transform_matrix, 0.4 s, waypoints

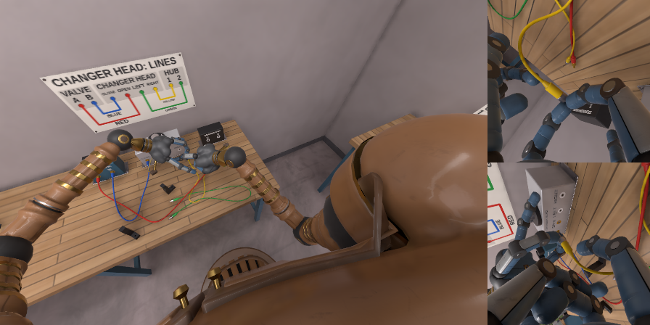R 634 -16 176, 66 53 -54, -75 47 -46, 0, tips 0 27 137, 30 0 179, 0 -23 93, -29 0 179. L 696 3 153, 0 -71 -70, 0 70 -71, 0, tips 0 8 163, 115 0 177, 0 -9 163, -115 0 178. Base. Camera 102 -31 809, 52 -26 -81, -44 -90 0
right matrix: -0.010 -0.750 0.662 0.634 -0.708 0.473 0.525 -0.016 -0.707 -0.463 -0.535 0.176; gripper: 0.000; thumb: 0.000 0.027 0.137; index: 0.030 0.000 0.179; middle: 0.000 -0.023 0.093; ring: -0.029 0.000 0.179
left matrix: -1.000 0.003 0.001 0.696 0.001 0.704 -0.710 0.003 -0.003 -0.710 -0.704 0.153; gripper: 0.000; thumb: 0.000 0.008 0.163; index: 0.115 0.000 0.177; middle: 0.000 -0.009 0.163; ring: -0.115 0.000 0.178
base: 0.000 0.000 0.000

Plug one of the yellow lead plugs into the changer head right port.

right matrix: -0.003 -0.742 0.671 0.656 -0.710 0.474 0.521 0.002 -0.704 -0.474 -0.528 0.159; thumb: 0.000 0.035 0.123; middle: 0.000 -0.022 0.103; ring: -0.030 0.000 0.179
left matrix: -1.000 0.003 0.001 0.695 0.002 0.703 -0.711 0.003 -0.003 -0.711 -0.703 0.153; thumb: 0.000 0.001 0.156; index: 0.114 0.000 0.177; middle: 0.000 0.004 0.152
base: 0.000 0.000 -0.001
